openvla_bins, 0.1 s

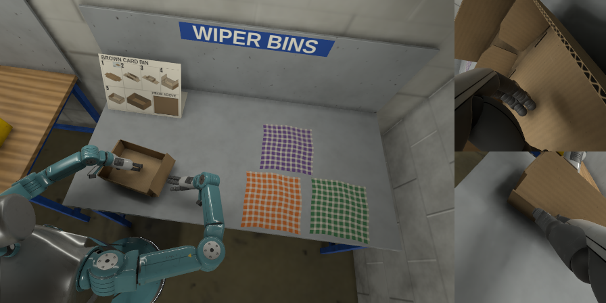R -188 186 1147, -7 50 87, -90 -40 16, 30, tips 55 104 75, 27 143 97, 3 154 101. L -481 83 1206, -2 21 98, -99 -10 0, 61, tips 15 -8 124, 21 -83 126, 4 -85 125. Base. Camera 1978, 5 -44 -90

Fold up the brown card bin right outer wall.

126 128 128 128 128 128 83 128 128 128 128 128 128 128 128 128 128 128 128 128 128 128 184 128 128 128 128 128 128 128 128 128 128 128 128
